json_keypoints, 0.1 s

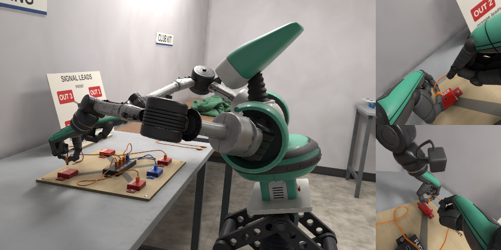R 588 133 83, 4 42 -91, 84 48 26, 0, tips 26 81 91, 21 107 124, 6 44 75, -10 41 66, -21 39 60. L 636 224 55, 2 -7 -100, -100 6 -2, 0, tips 18 -36 107, 19 -55 109, 7 -45 63, -10 -43 56, -22 -42 51. Base. Camera 1 1245 419, 24 -95 -19, -96 -26 8
{"right": {"points": [583.0, 82.8, 192.3, 579.7, 128.2, 80.8, 596.5, 137.7, 86.0], "thumb": [26.3, 81.3, 90.9], "index": [21.1, 107.0, 123.7], "middle": [6.0, 43.9, 74.5], "ring": [-9.7, 40.7, 66.2], "little": [-21.4, 39.0, 59.6]}, "left": {"points": [633.2, 232.4, 175.0, 625.6, 224.8, 55.0, 645.6, 223.6, 55.5], "thumb": [17.9, -36.3, 106.6], "index": [18.9, -54.6, 108.8], "middle": [6.7, -44.8, 63.0], "ring": [-10.0, -42.6, 56.0], "little": [-21.7, -41.9, 51.1]}, "base": [0.0, 0.0, 0.000]}

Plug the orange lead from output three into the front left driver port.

{"right": {"points": [582.8, 83.5, 192.0, 579.4, 128.8, 80.5, 596.2, 138.4, 85.7], "thumb": [26.0, 84.2, 87.4], "index": [21.1, 105.9, 124.4], "middle": [6.0, 43.8, 74.5], "ring": [-9.7, 40.7, 66.3], "little": [-21.3, 38.9, 59.6]}, "left": {"points": [628.8, 232.7, 162.7, 622.9, 223.8, 42.8, 642.9, 222.8, 43.6], "thumb": [21.0, -58.2, 91.0], "index": [23.7, -33.1, 92.0], "middle": [6.7, -44.3, 63.6], "ring": [-10.1, -42.8, 55.7], "little": [-21.1, -41.0, 51.9]}, "base": [0.1, 0.2, 0.000]}
